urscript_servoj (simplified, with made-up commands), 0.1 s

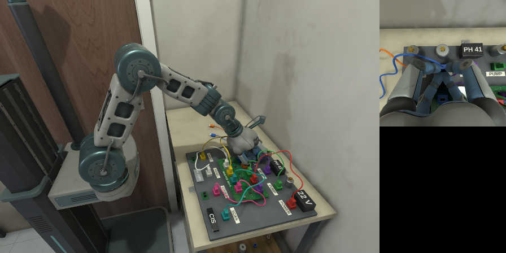R joints 68 -79 24 111 7 13 144, 628 -93 34, 55 -1 -84, -60 -70 -39, 7, tips 0 -18 156, 20 0 157, 0 8 152, -9 0 152. Torso joints 542. Base. Camera 295 -598 562, 14 82 -56, 98 -20 -5
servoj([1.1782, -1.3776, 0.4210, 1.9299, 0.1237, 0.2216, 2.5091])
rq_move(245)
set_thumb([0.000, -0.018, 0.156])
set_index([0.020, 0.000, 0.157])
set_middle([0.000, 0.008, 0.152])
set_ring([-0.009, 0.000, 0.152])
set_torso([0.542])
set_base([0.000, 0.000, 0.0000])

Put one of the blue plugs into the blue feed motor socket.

servoj([1.1910, -1.3427, 0.4489, 1.9154, 0.0527, 0.2314, 2.4187])
rq_move(255)
set_thumb([0.000, 0.009, 0.139])
set_index([-0.023, 0.000, 0.125])
set_middle([0.000, -0.020, 0.128])
set_ring([0.021, 0.000, 0.128])
